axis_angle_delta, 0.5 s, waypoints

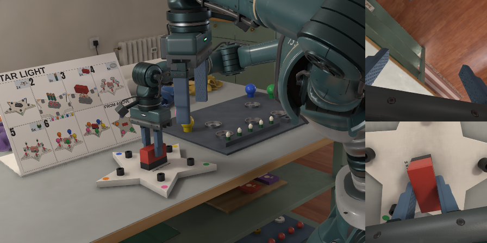R 498 -107 64, 0 0 -100, 90 -43 0, 30. L 269 318 328, 0 0 -100, 0 100 0, 110. Base. Camera 71 1070 562, 26 -91 -32, -96 -26 -5

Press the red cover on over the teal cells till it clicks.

right position: 0.0 0.0 0.3; gripper: 7.0
left position: 0.0 0.0 0.1
base: 0.0 0.0 0.0
